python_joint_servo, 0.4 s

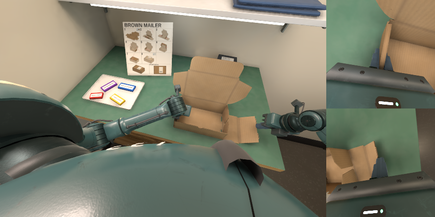R joints 41 48 -54 90 62 -63 26, 532 -248 53, 32 26 -91, 14 -96 -22, 0. L joints 22 20 -46 102 1 -83 56, 487 119 27, 55 9 -83, 14 -99 -1, 9. Torso joints 450. Base. Head 24 53. Camera 94 30 569, 55 24 -80, 41 -91 0
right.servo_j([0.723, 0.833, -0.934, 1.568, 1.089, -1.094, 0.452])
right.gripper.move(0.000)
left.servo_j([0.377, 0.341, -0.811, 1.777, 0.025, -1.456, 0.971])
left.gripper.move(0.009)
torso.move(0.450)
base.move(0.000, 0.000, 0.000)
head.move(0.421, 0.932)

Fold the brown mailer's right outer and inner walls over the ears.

right.servo_j([0.661, 0.781, -0.946, 1.525, 1.151, -0.981, 0.423])
left.servo_j([0.382, 0.321, -0.824, 1.745, 0.007, -1.447, 0.985])
left.gripper.move(0.005)
